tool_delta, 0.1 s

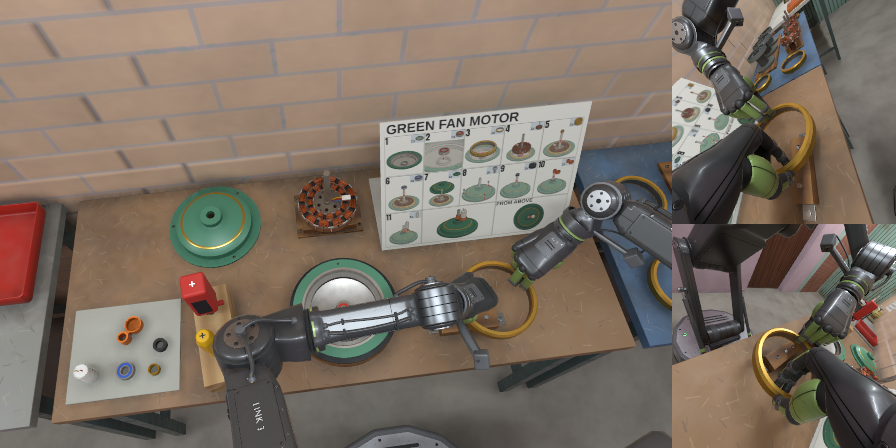R 378 932 356, 1 100 -1, -86 0 -51, 6, tips 16 36 124, 24 57 126, 7 57 125, -10 43 56, -22 42 51. L 251 934 283, 0 100 2, -86 1 -51, 0, tips 15 -37 124, 16 -57 126, 7 -45 63, -10 -42 56, -22 -42 51. Base. Camera 1799, 0 89 46, 100 0 0

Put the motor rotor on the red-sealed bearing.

R475542500500500498494t502519492i498490496m499490495r500500500l500500500 L478542500499500499500t502479492i504521490m500500500r500500500l501501501 B500500500
